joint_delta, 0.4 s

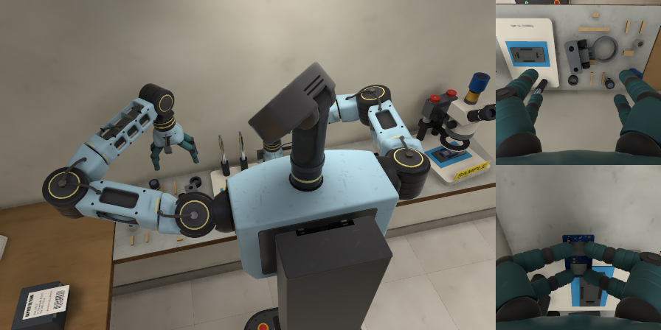R joints 87 17 -105 95 86 -75 -102, 425 -9 921, 0 -1 -100, -100 -2 0, 9, tips 19 -13 109, 19 13 109, -19 13 109, -19 -13 109. L joints 129 75 -113 123 106 -97 -43, 381 296 1121, 0 0 -100, 0 100 0, 99, tips 19 58 131, 19 -58 131, -19 -58 131, -19 58 131. Torso joints 757. Base. Camera -397 161 1875, 68 -7 -73, -18 -98 -8

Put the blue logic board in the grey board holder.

R458304512352492494553491t500504497i500494495m500494495r500506496 L499501499501498503501501t500500500i500500500m500500500 T501 B500500500
